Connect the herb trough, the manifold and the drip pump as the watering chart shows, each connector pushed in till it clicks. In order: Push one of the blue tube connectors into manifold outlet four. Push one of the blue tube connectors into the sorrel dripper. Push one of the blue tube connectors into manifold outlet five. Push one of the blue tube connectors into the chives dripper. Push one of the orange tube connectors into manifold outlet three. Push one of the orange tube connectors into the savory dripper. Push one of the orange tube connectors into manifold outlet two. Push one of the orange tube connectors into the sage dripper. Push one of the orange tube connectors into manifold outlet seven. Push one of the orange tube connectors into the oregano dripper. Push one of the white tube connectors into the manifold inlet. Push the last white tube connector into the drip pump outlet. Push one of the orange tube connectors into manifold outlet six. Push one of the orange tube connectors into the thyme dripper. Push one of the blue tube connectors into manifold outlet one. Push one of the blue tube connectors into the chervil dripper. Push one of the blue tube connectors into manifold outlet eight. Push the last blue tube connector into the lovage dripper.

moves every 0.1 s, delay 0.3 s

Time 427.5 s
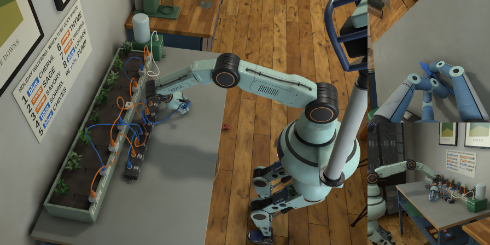C551 R507803532555575536437566459019t500527603i512502644m487502643e544713492

hold
hold
R500488500t500499497
R498475499499501502500
R487464496495503511500t500500498
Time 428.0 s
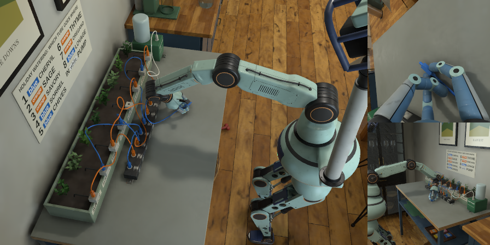C551 R507804532555575536437566459019t500527605i512502644m487502643e544713492

R475459492492505520500
R467463489489506527500t500500501
R464472487487507531500
R462476487486508533500
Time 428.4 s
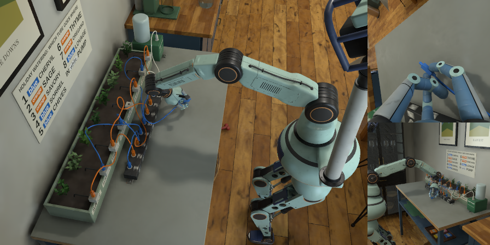C551 R504794532551580533432560458018t500527602i512502644m487502643e547704492

R461477487486508534500
R462478487486508534500
R462478487486508534500
R464480488487507532500
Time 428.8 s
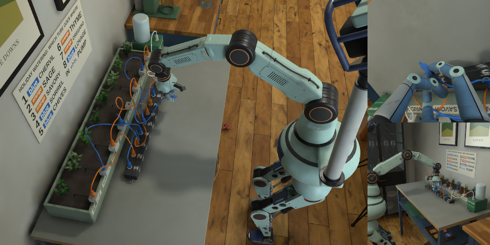C551 R488781526513598514410517459018t500527604i512502644m487502643e556686493

R467483489489506529500
R472486491490506525500
R477489492491505521500
R480491493493504518500
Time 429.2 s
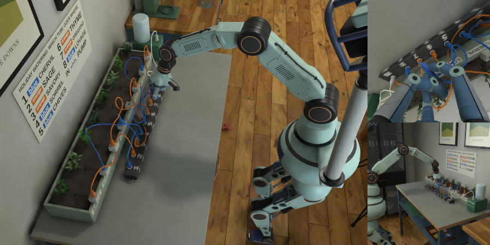C551 R470772519466594496411466471019t500527603i512502644m487502643e564675494

R482492494494503516500
R483494494494503514500
R483496495495503513500
R480500494495503514500
